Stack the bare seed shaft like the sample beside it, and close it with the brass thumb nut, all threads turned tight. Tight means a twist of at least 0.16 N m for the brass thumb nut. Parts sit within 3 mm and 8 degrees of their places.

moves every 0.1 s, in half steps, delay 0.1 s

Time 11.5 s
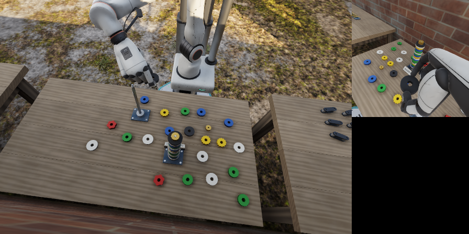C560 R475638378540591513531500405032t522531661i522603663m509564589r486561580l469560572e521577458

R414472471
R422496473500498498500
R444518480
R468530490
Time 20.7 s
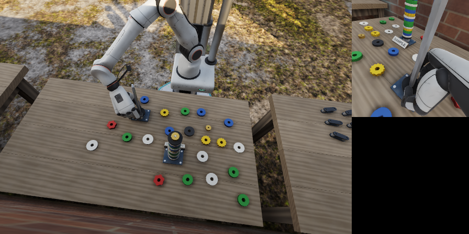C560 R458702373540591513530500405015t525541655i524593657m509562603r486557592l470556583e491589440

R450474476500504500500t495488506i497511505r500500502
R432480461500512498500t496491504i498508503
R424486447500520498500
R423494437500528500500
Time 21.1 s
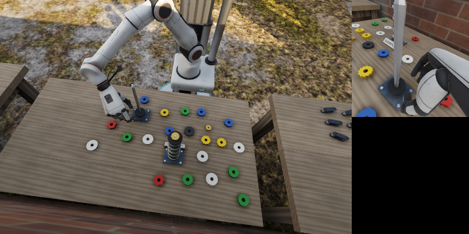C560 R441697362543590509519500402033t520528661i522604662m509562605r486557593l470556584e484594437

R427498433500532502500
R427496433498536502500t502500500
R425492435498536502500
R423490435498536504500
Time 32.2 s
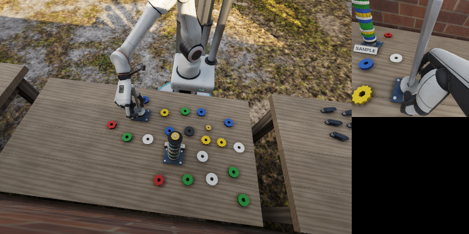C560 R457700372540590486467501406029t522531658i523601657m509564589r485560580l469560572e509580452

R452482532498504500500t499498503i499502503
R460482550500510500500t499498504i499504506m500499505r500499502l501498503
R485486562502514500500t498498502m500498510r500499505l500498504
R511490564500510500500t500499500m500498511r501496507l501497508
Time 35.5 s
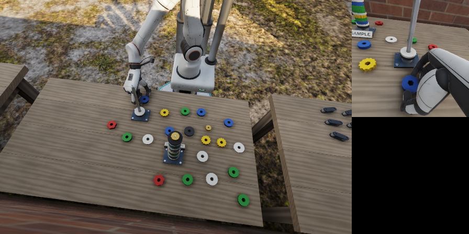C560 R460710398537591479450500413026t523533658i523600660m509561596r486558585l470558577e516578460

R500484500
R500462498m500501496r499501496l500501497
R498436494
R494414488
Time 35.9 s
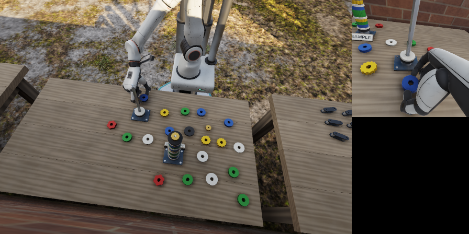C560 R460702398536591479450500414026t523533657i523600659m509562591r486559581l469559573e523577462

R490402486m500502498r500502498
R488398484
R488396480
R488398480500500498500
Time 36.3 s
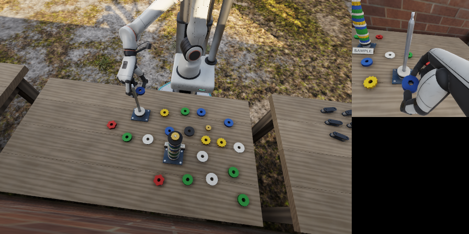C560 R457677394536591479449500414027t523533657i523600659m509564589r486560580l469559573e535577465

R490398482
R494398484
R498396484498502498500
R500398482498504498500
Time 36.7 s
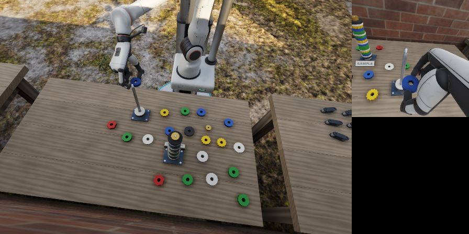C560 R455657391536591478448500414027t523533657i523600659m509564589r486560579l469559573e541577467

R498402476500506500500
R500412464500506500500
R502424450
R505452438498502498500
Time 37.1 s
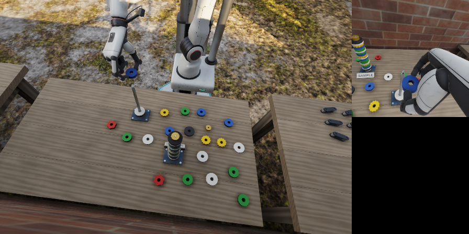C560 R455638383535591477445500416027t523533657i523600659m509564589r486560579l469559573e542577469

R507482436
R508510452
R504528470498500500500
R502522488
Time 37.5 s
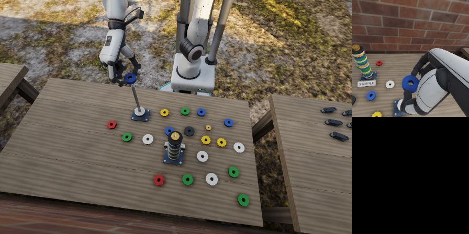C560 R457639372536591477445501416027t523533657i523600659m509564589r486560579l469559573e538577468

hold
hold
hold
R502506500
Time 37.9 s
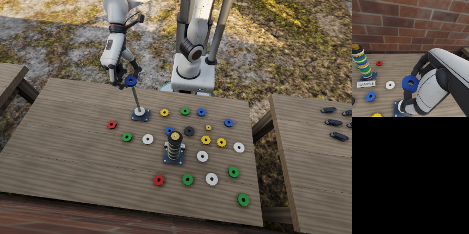C560 R457639372536590476445500417027t523533657i523600659m509564589r486560579l469559573e538577468

R502512500
R502514500
R502514500
R502520500
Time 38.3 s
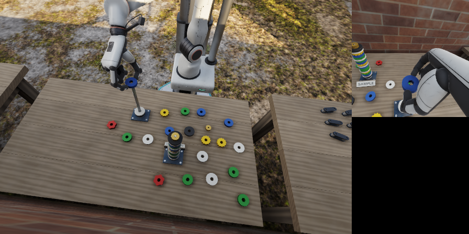C560 R457642371536590476445500417027t523533657i523600659m509564589r486560579l469559573e538577468

R500526500
R500528502
R500534502
R500554500
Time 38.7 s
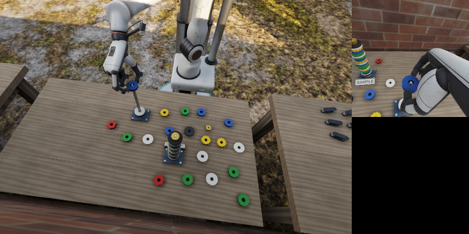C560 R457649372536590476445500417027t523533657i523600659m509564589r486560579l469559573e537577468

R500578500
R502588500
R502586500
R500586502
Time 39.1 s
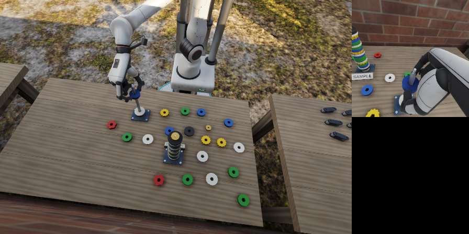C560 R457667372536590477445500416027t523533657i523600659m509564589r486560579l469559573e533576465

R500586502
R500586500
R500586500
R502586502
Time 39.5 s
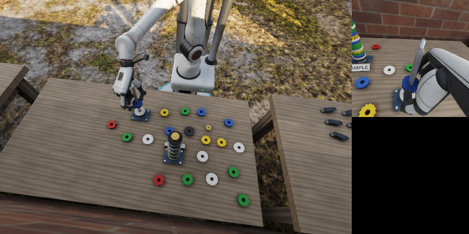C560 R457686372536590477445500416028t523533657i523600659m509564589r486560579l469559573e525577461

R502582502
R500556500
R500530500
hold
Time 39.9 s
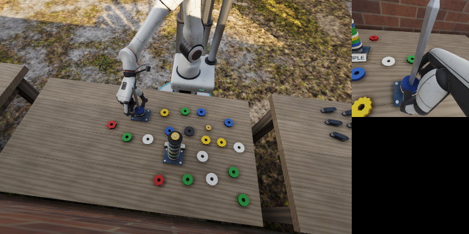C560 R457699372536590476445500416028t523533657i523600659m509564589r486560579l469559573e518578457

R502502502
hold
hold
R500502502t500504499i500496499
R494500504t499500500i500499500
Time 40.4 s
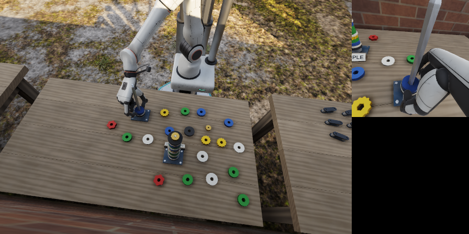C560 R457699372536590476445500417027t523533657i523600659m509564589r486560579l469559573e518577457

R470492516t500499502i500501502
R442484525500498500500t498499504i499502504
R428482511500494500500i499501503
R428488487502492500500t499498502i499502501m500498507r500497504l500498505
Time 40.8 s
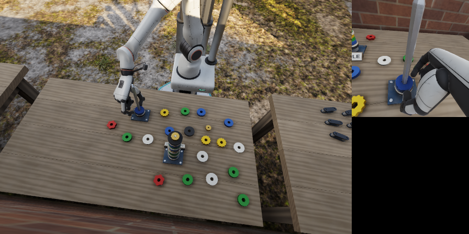C560 R449697375536590476446499416030t523532660i522602662m509564589r486560579l469559573e512579455

R432496453502488500500t500498501i500502500m500499508r500497509l500498504
R435500425500488500500t500498500m500499508r500497509l501498508
R449502406t500498500m500500509r500499504l501499506
R465498396m500499508r500500503l501499506
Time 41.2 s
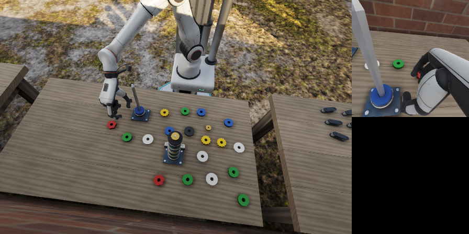C560 R433697360539590481454501411032t522529661i522604662m509562599r486557589l470556580e496585446

R491496398498508502500r500500503l501499504
R515498402498514502500m500500503l500500502
R541506426496514504500r500500503l500500501
R558514451496510504500
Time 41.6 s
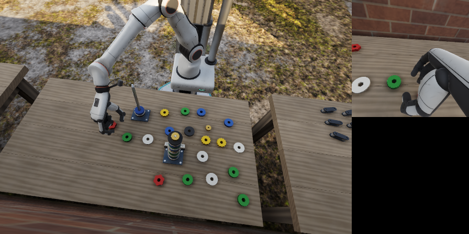C560 R434698340537590479448501414033t522528661i522604662m509562605r486557592l470556584e495588438

R554528472498508502500r500500502
R534536490
R518526498
R508508500
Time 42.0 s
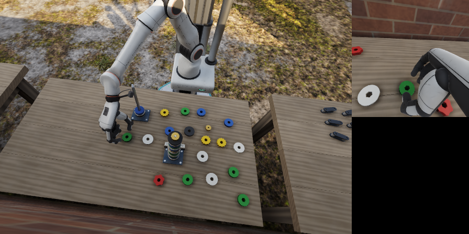C560 R442705336536590477445501416033t522528661i522604662m509562605r486557593l470556584e497588436

hold
hold
R500496502
hold
R500506500
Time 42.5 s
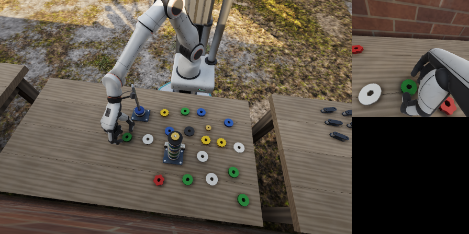C560 R442705336536590477445500416033t522528661i522604662m509562605r486557593l470556584e497587436

R502522500
R502530500
R502520500
R502510502
